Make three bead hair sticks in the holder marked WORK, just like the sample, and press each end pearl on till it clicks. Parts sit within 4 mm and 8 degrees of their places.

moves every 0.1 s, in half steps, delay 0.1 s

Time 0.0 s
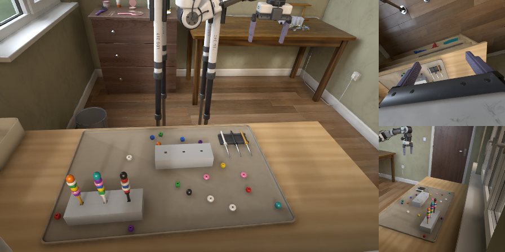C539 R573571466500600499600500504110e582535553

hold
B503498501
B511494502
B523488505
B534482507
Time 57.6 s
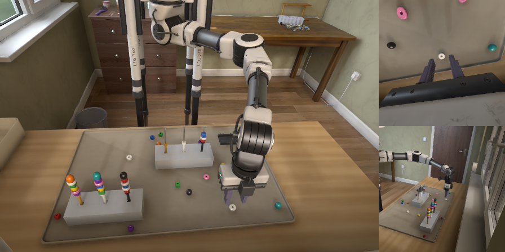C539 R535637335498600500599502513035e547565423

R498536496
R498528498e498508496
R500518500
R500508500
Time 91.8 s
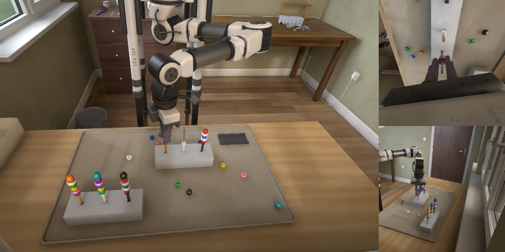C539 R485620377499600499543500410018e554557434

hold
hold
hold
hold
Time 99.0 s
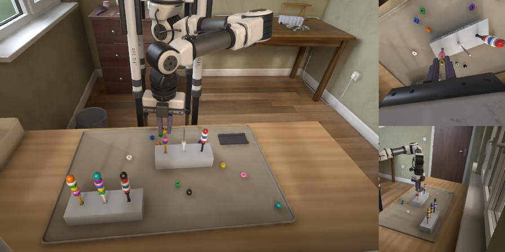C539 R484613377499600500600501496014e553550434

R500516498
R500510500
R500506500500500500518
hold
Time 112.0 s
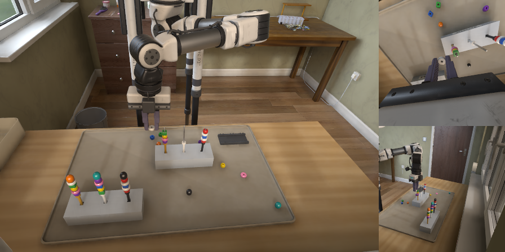C539 R476607376499600500600501508018e549548429

R536472496500494498500e512482524
R522488498e508494514
R510498500
R504500500
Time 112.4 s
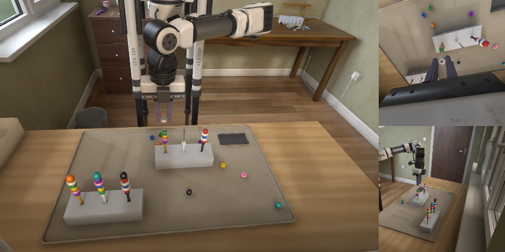C539 R484601376499600500599501512018e552544435

hold
hold
R496514506
R494528512
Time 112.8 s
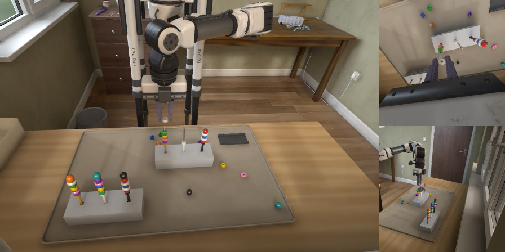C539 R485601376499600500599501513018e552544435

R496534510
R498530504
R498524500
R500520500
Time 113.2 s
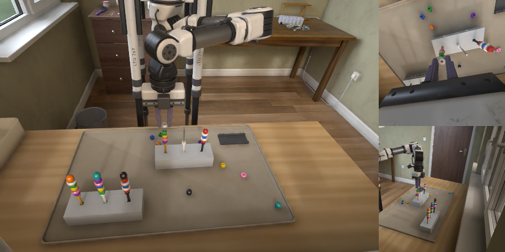C539 R484607377499600500599501513018e553547435

R506520494
R510518488
R508512488
R504506492500500500516
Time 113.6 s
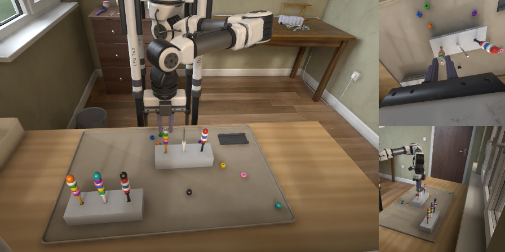C539 R485611376499600500599501513018e553550434

Re498492500
hold
hold
hold
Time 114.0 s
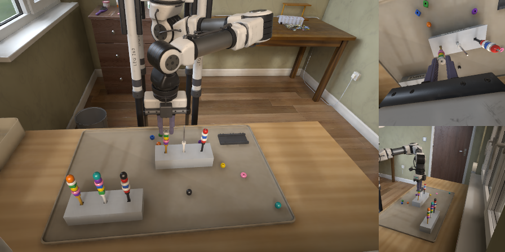C539 R485612375499600500599501513027e553549434

hold
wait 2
R498492518
R494488540500502500497
R489498560500510500500
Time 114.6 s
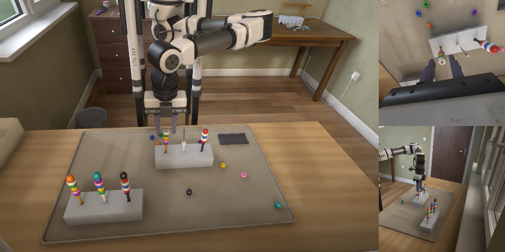C539 R485612376499600500599501513034e553549435

R485516572500518502500
R481542574500526502500e516516524
R479564572502534500500
R479574570502536500500
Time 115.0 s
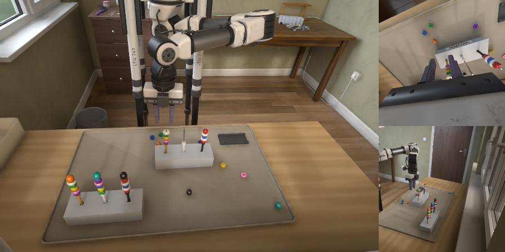C539 R483613389499600499600501503032e557551441

R479574566500534500500
R483562554500530500500
R488548540500524500500
R492538524
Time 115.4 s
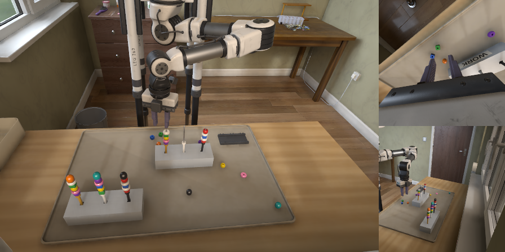C539 R478629404499600499597501477031e559559442

R496528512e496508494
R500516506
hold
R500500500
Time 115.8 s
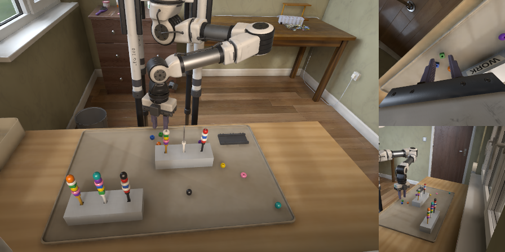C539 R476636408499600499595501470031e559561441

hold
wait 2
R500516498500502500500
R500532496
R500536498
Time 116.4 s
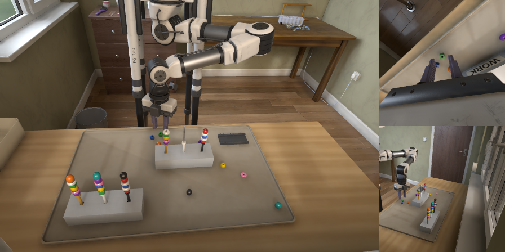C539 R476638408499600499595501470031e559562441

R502530500
R500518500
R500508500
hold
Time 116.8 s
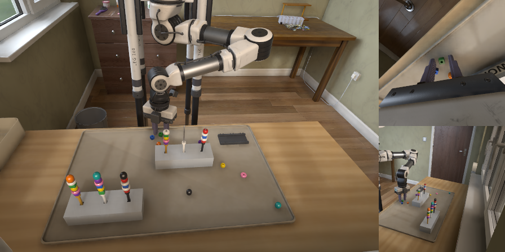C539 R476644408499600499595501469031e558566440

hold
R500500498500502500469
hold
hold
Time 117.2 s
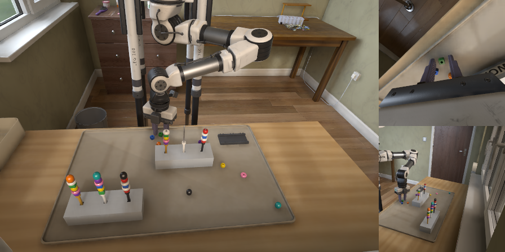C539 R476644407499600499595501469031e558566440

hold
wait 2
R500498500
R502482498
R506462490500498500500
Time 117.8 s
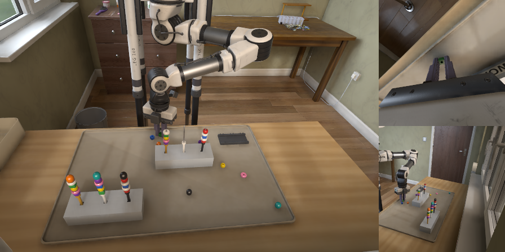C539 R476644407499600499595501468014e558566440

R518442476500490500500
R530430462502480500500e508458522
R537424452502476500500e504454520
R541422446500476500500e502462518
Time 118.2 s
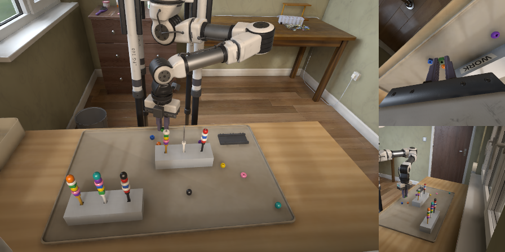C539 R480633403499600500597501476014e560559443

R543422444500476500500e500462516
R543422444500476500500
R541422444500478500500
R541426446500478500500
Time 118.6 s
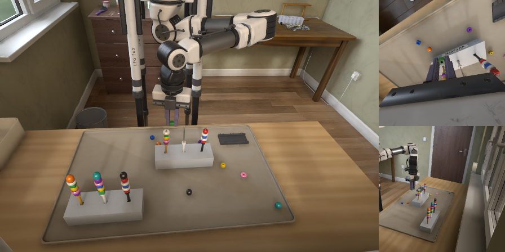C539 R490615391499600500600501494014e560551447

R537436452498478498500
R530448460498480498500e490470498
R522468470500486500500
R514486480
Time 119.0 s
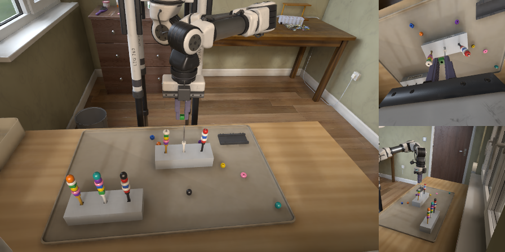C539 R497601381499600499600501510014e558545447

hold
R502500498
hold
hold
R496514502500498500500
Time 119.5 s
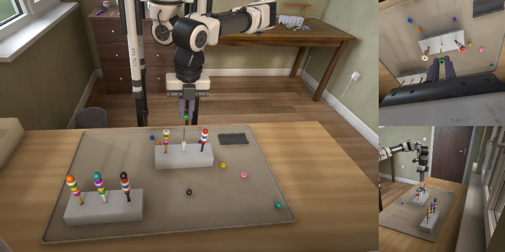C539 R499599378499600500599501512014e558544447

R494528504
R496532504
R498530502
R500524500
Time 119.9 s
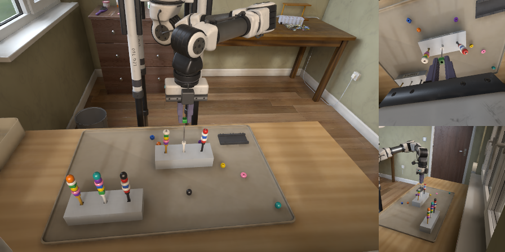C539 R499604379499600500599501513014e558546446

R500522500
R500528500e500508496
R502536498e500508496
R502540498
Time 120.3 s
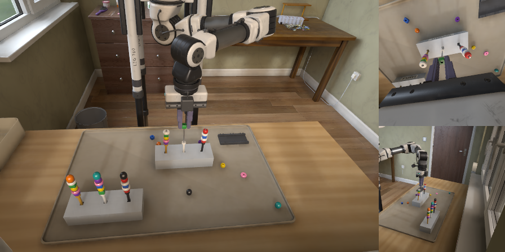C539 R499610379499600500599501513014e559549446

R502540498
R502540498
R500538498
R500530498
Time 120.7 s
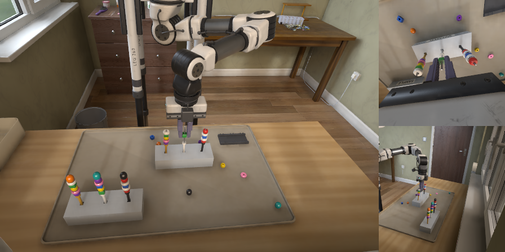C539 R499618378498600500599502513014e559553445

R502518498
R502510500
R500506500500500500518
hold
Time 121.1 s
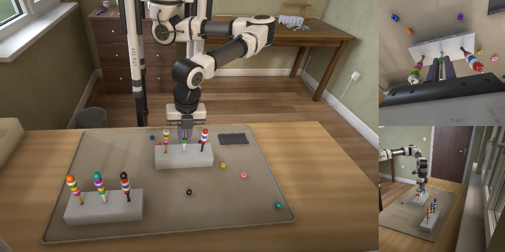C539 R499623378498600500599502513014e560556444

hold
hold
hold
hold
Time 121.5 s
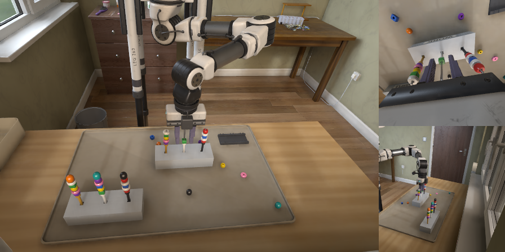C539 R499623378499600500599502513032e559556444

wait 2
R504490484
R510478470500498500500
R524464462500492500500e492478492
R544454465500482500500
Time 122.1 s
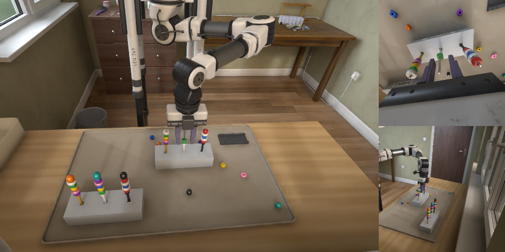C539 R500621375498600500599502514032e559555443

R568458483500474500500
R586474501500468500500
R588506509500468500500e519502546
R580536509500468498500e518512540
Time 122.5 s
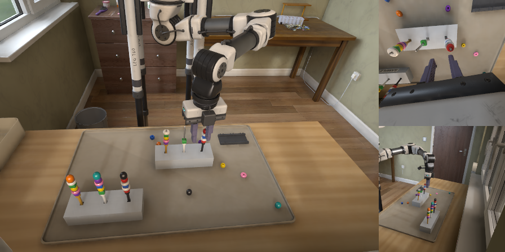C539 R514613371498600500595502531032e560552448

R566564507500468498500e516526530
R552578505500470500500e512536518
R538576504500474500500e508534510
R526564504500480500500e506530508
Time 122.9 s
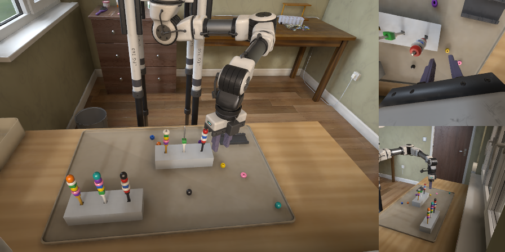C539 R528625372499600500585501553032e564557454

R514546502
R506530502500496498500
R502514500
hold
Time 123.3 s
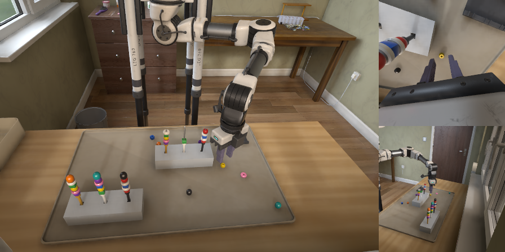C539 R532636373499600500579501561032e564562455

hold
R500518498
R500534496
R500536496
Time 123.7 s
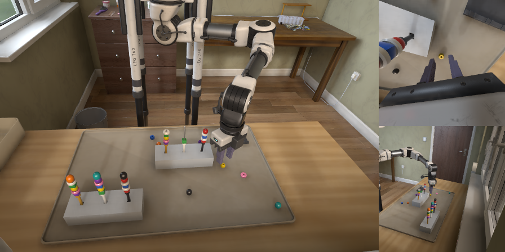C539 R532638373499600500579501561032e564563455

R500530498
R500520500
R500508500
R500502500
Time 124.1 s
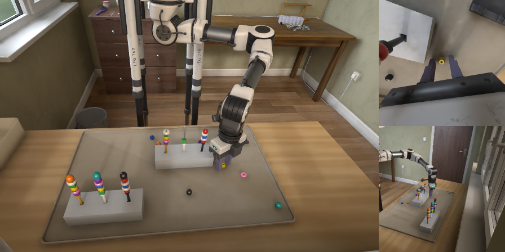C539 R532644372499600500579501561032e564567454

R500500500498500500468
hold
hold
hold
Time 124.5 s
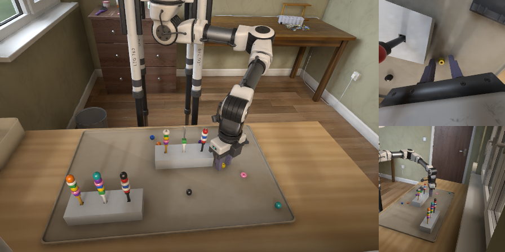C539 R532645372499600499579501561032e564567454

hold
hold
hold
hold
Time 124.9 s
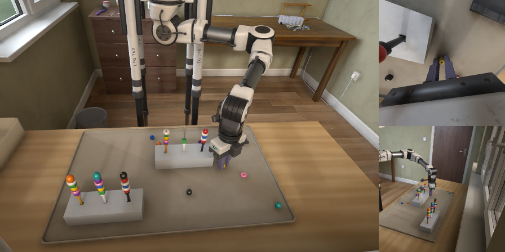C539 R532644372499600499579501561014e564567454

R500498500
R500482500e500482502
R500462500
R500436500502506502500
R500418500502510502500
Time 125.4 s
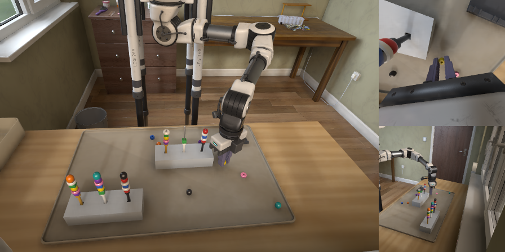C539 R532639372499600499580501560014e564564454

R494408502500512500500e498452508
R482404504500516500500e494446502
R466410506500520500500e492452498
R450422509500524500500e490460494
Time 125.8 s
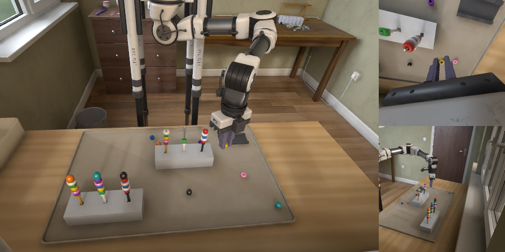C539 R530619373499600499586502551014e564554456

R436434511500528500500
R426442515502532500500
R418452515502532500500
R416460515500530500500e484476474
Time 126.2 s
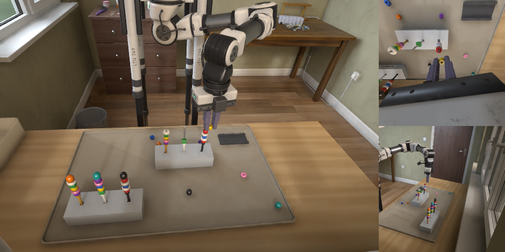C539 R515604376499600499595501531014e561547453

R430472513500526500500e486482476
R450482511500522500500e488490480
R466494506500512502500e492496486
R476502504500504502500
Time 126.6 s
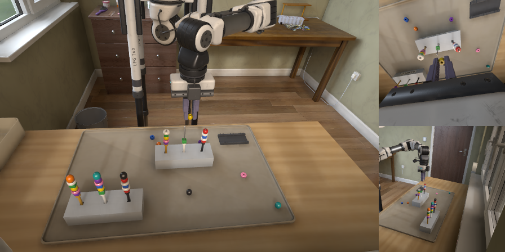C539 R503599378500600499599500514014e558543448

R488502502
hold
R500500500
hold
R500504500
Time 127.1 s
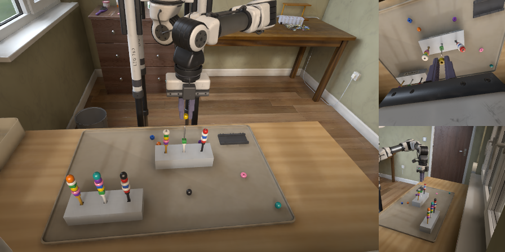C539 R499599379499600499599501513014e558543447

R500514498
R498526498
R498532498
R498530500
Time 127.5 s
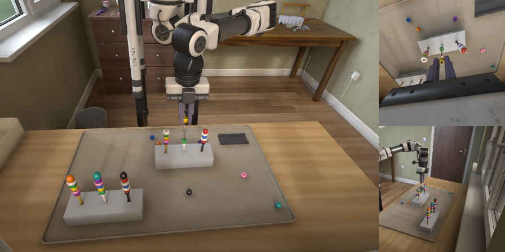C539 R499603378499600499599501513014e558545446

R500524500
R502522500
R500530500
R500540500e502510498
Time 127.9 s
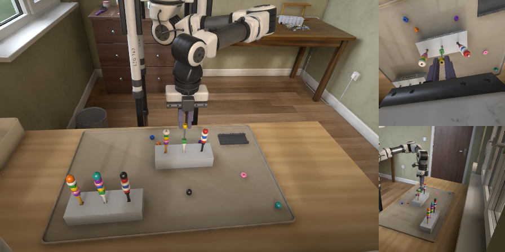C539 R499608378499600499599501513014e559548446

R500546500e502516496
R500542502e502518496
R500532500
R500520500
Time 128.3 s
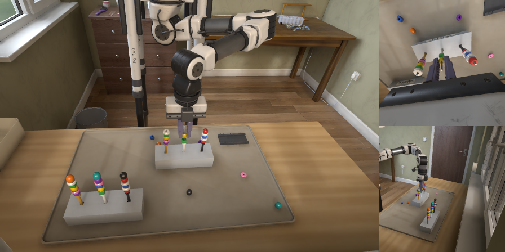C539 R499618378499600499599501513014e559551445

R500512500
R500506500500500500518
hold
hold
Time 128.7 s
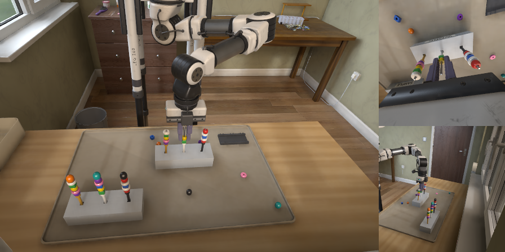C539 R499620378499600499599501513014e559553444

hold
hold
hold
hold
